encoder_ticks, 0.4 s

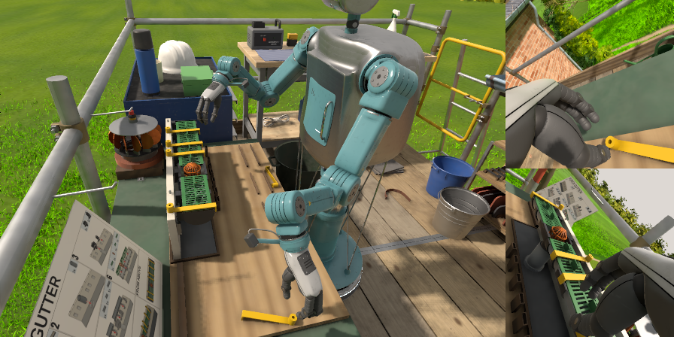R joints 33 23 -17 118 44 -80 -6, 507 -127 976, 19 17 -97, 72 65 26, 33, tips 15 23 124, 24 71 126, 6 71 125. L joints 30 12 31 88 -35 -102 72, 416 557 842, 11 -4 -99, 41 -91 8, 33, tips 15 -23 125, 24 -71 126, 6 -71 125. Torso joints 313. Base. Camera 623 889 1456, -23 -79 -57, -97 26 4
2420,2311,1852,3387,2554,1142,1981,33,15,23,124,24,71,126,6,71,125,2394,2185,2396,3053,1655,888,2867,33,15,-23,125,24,-71,126,6,-71,125,313,0,0,2048

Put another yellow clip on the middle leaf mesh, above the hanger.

2421,2310,1852,3386,2554,1142,1980,33,15,23,124,24,71,126,6,71,125,2391,2177,2407,3029,1654,909,2897,33,15,-23,125,24,-71,126,6,-71,125,313,0,0,2048
